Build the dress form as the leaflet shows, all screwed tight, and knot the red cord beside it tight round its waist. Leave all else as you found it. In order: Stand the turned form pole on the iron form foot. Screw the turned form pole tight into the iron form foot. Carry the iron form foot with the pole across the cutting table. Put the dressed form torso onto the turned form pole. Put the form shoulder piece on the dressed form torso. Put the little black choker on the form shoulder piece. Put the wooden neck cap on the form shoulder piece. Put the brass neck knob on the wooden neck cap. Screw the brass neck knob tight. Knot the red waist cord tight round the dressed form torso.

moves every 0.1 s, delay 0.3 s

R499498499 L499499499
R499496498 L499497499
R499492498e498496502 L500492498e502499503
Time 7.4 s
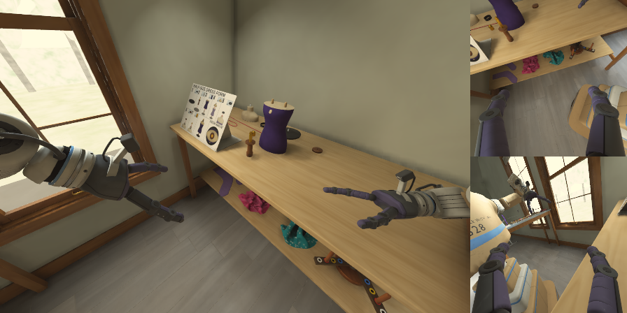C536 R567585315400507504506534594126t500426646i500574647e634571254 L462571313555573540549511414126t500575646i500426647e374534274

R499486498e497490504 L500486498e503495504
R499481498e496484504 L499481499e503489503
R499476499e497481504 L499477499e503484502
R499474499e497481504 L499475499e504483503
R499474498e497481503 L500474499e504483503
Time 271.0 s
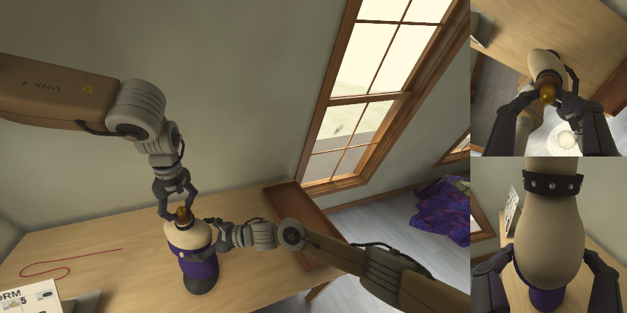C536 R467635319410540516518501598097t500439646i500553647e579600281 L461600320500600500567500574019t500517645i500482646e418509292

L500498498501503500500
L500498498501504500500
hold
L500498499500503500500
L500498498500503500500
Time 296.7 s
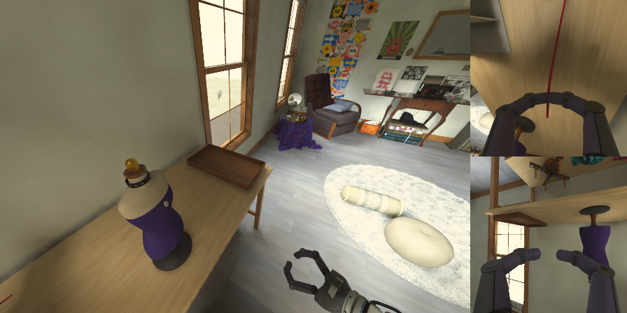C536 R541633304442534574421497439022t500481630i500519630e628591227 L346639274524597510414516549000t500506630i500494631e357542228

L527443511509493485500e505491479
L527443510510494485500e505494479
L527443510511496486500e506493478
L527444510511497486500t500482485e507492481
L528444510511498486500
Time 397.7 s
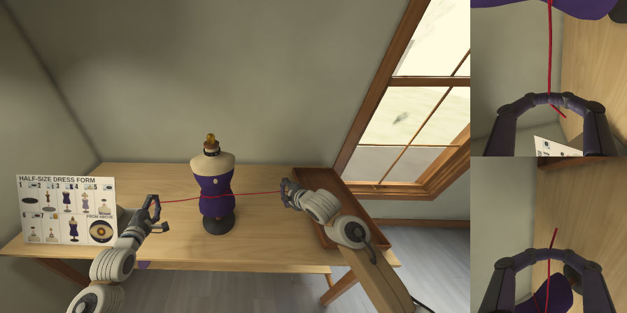C536 R545624360486561578507579439000t500496632i500507633e583613260 L427623347499522598503597478000t500506629i500496630e431620222

R492520492499503506500 L508518497497502492500
R491523491500504507500e499504489 L509521496496502491500
R490523492500504508500 L510521496496502490500
R489522492500504508500 L511520496496502490500
R487521492500504508500 L513520496495503490500
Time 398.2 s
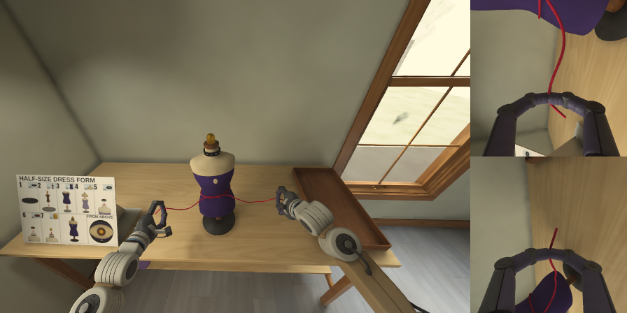C536 R541633358484561578497578438000t500496632i500507633e585614257 L432632346505527596514595472000t500506629i500496630e430620222

R486519492500504508500 L514519496495503489500
R487517492500504508500 L514517497496502490500
R488516493500504507500 L514515497496502491500
R490511495501503506500 L511511497497502493500
R494506496501502504500 L507506498498501496500
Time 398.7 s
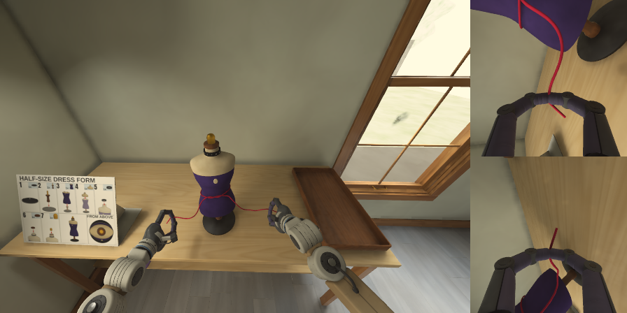C536 R535646354480558579480576439000t500496632i500507633e582617251 L439644345515533593531588464000t500506629i500496630e429620222

R497502497 L503502498499501498500
hold
L500499499
hold
hold
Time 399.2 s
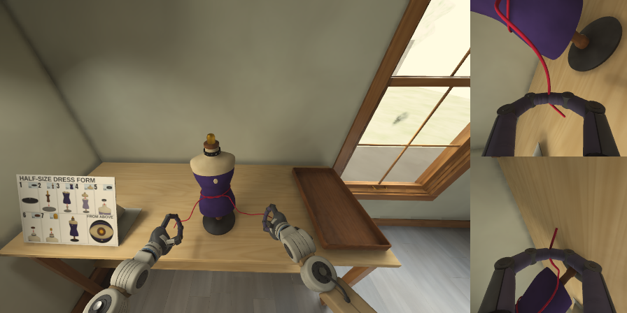C536 R531650352479556580471575440000t500496632i500507633e579618248 L443649344521535591538583460000t500506629i500496630e430620223

hold
Rt500516486i500472477 Lt500486490i500524481
Rt500498498i500491494 Lt500502499i500504497
Rt500479504i500519504 Lt500523507i500477507
Rt500468506i500531506 Lt500530508i500466508
Rt500469506i500535507 Lt500532507i500462507
Rt500482503i500521503 Lt500516503i500479503
Rt500494500i500508500 Lt500505500i500492500
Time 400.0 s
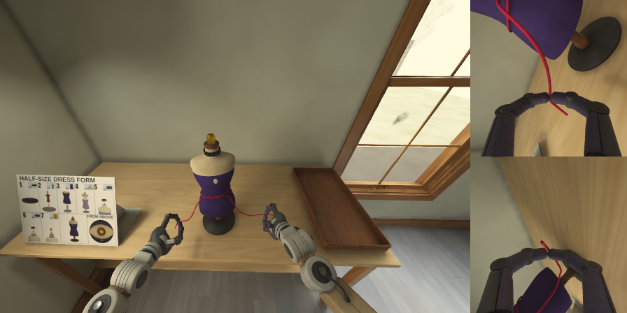C536 R531650352479556580471575440009t500485633i500511634e579618248 L443649344521535591538583460012t500517633i500489634e430620223

Lt500499500i500501500
Rt500501500 Li500501500
hold
hold
hold
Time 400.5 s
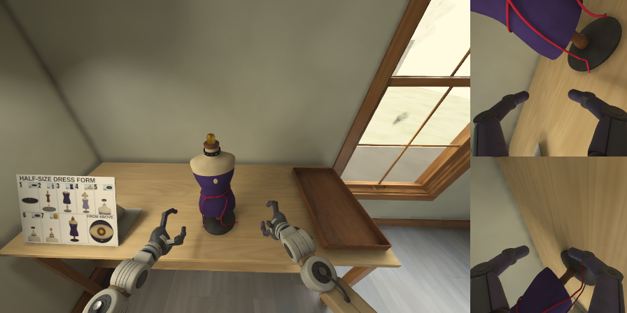C536 R531650352479556580471575440060t500461638i500538639e579618248 L443649344521535591538583460061t500539638i500461639e430620223

hold
Rt500499500
R502498498 L498498498
R504497496 L496497496
R508495492499500500500 L493496493
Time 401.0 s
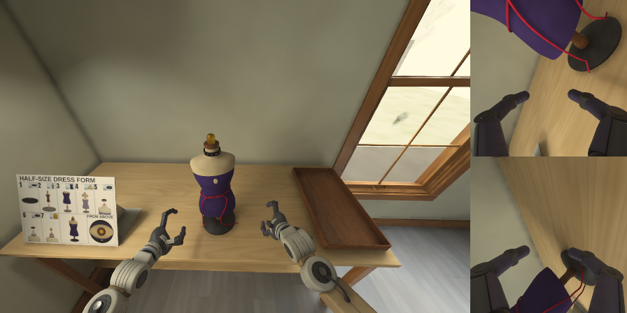C536 R531650352479556580471575440060t500462638i500538639e579618248 L443649344521535591538583460060t500538638i500462639e430620223

R512493488e508501489 L489496489
R515492486 L485495486
R517491485500499501500 L482493486500500500500
R518488485 L481492486499500498500
R519485485501499502500 L479488486499500497500
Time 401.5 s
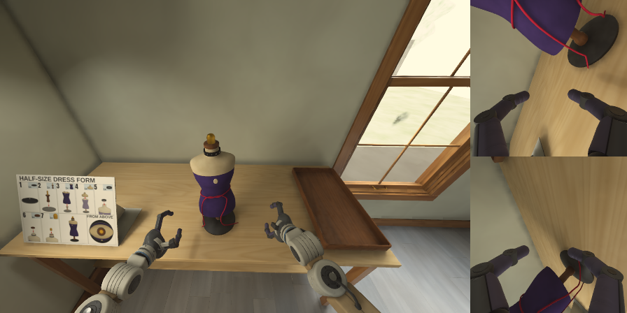C536 R535648349479557580471574440060t500461638i500538639e581618245 L439648340521535591538583460060t500538638i500462639e428619220

R519482485502499502500 L477483487498499495500
R520477486502498502500 L475478488498498493500
R521475486502498502500 L474475489498498492500
R520476487502499502500 L475476490498499492500
R515481490502499502500 L480480492498499494500
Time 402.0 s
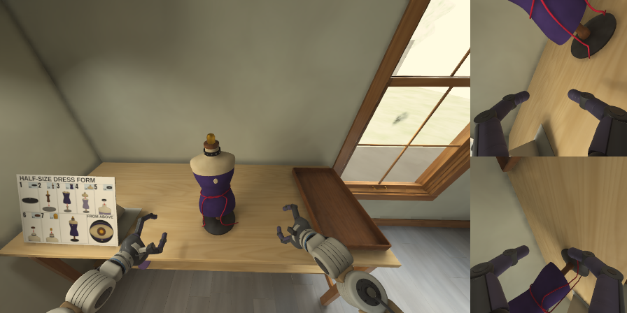C536 R545641341476555580471575440060t500461638i500538639e592617237 L427641333522536591544579458060t500538638i500462639e419617214

R510487493502499502500 L486486494499499496500
R506492496 L492492497500499497500
R502495498 L498496499
L499498499500500500500
hold
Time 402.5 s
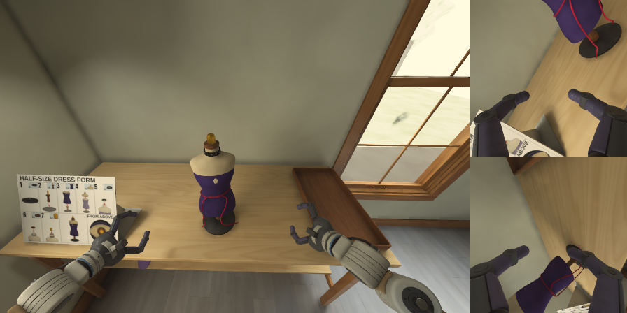C536 R554631336473551581469575442060t500461638i500538639e605611232 L416632329524536590554572457060t500538638i500462639e406613211

hold
R500499499
hold
hold
hold
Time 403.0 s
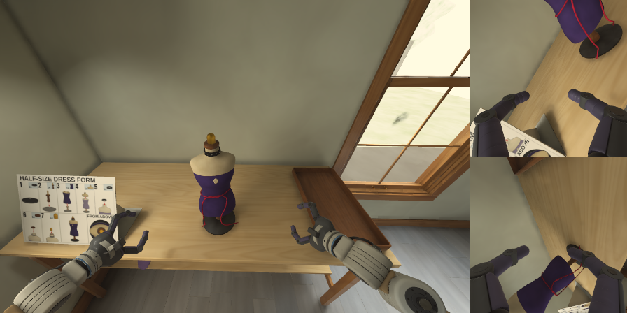C536 R554630336473551581469576442060t500461638i500538639e606610232 L416631329524536590554572457060t500538638i500462639e405613211

hold
hold
hold
hold
hold
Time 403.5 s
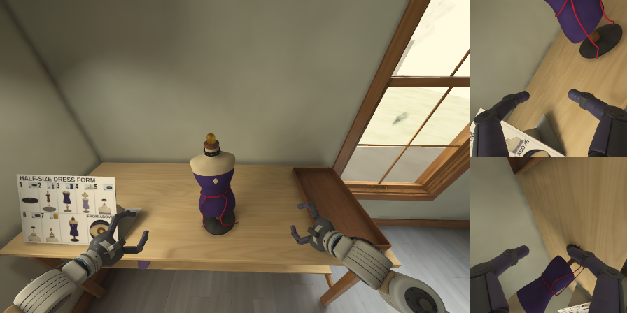C536 R554630336473551581469576442060t500461638i500538639e606610232 L416631329524536590554572457060t500538638i500462639e405613211

done
